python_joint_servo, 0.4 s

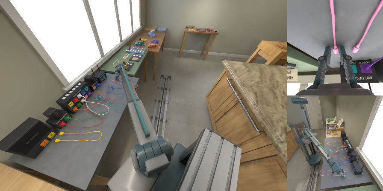R joints 31 85 255 255 23 -65 -53, 986 -468 20, 48 13 -87, -27 96 0, 23. Torso joints 655. Base. Camera 7 109 805, 45 -52 -73, -76 -65 0
arm.servo_j([0.542, 1.480, 0.255, 0.255, 0.407, -1.139, -0.927])
arm.gripper.move(0.023)
torso.move(0.655)
base.move(0.000, 0.000, 0.000)

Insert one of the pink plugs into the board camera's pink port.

arm.servo_j([0.542, 1.480, 0.255, 0.255, 0.407, -1.138, -0.927])
arm.gripper.move(0.000)
